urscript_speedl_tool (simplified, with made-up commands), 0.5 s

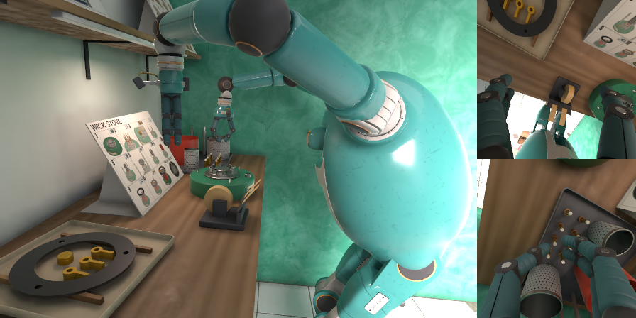R -65 242 1341, -5 100 -4, -92 -6 -39, 17, tips 0 -18 145, 12 16 146, -12 16 146. L -158 123 729, -1 100 1, -24 -1 97, 126, tips 0 75 145, 12 -74 147, -12 -74 147. Base. Camera 386, 1 24 97, 100 -4 0

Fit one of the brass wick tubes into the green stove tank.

right: speedl(in_tool([-0.086, 0.048, 0.063, -0.02, 0.00, 0.34]), a=5)
right: rq_move(221)
right: set_thumb([0.000, 0.000, 0.000])
right: set_index([0.000, 0.000, 0.000])
right: set_middle([0.000, 0.000, 0.000])
left: speedl(in_tool([0.000, 0.000, 0.000, 0.00, 0.00, 0.00]), a=5)
left: rq_move(0)
left: set_thumb([0.000, 0.000, 0.000])
left: set_index([0.000, 0.000, 0.000])
left: set_middle([0.000, 0.000, 0.000])
set_base([0.000, 0.000, 0.000])
